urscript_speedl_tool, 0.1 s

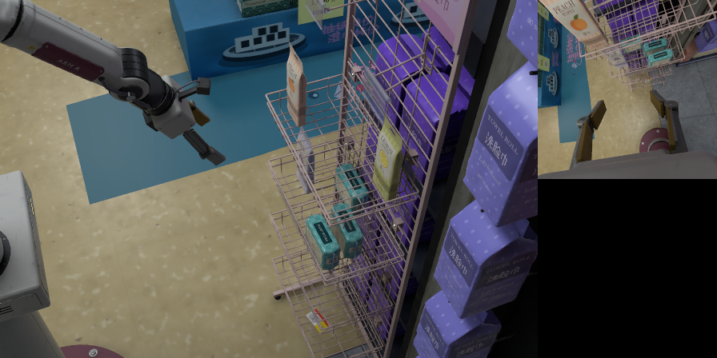R -148 1020 956, 41 87 27, 34 13 -93, 94. Camera 1343, -2 77 64, 100 3 0

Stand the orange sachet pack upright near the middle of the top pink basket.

speedl(in_tool([0.068, -0.049, 0.035, -0.02, 0.38, 0.07]), a=5)
rq_move(89)
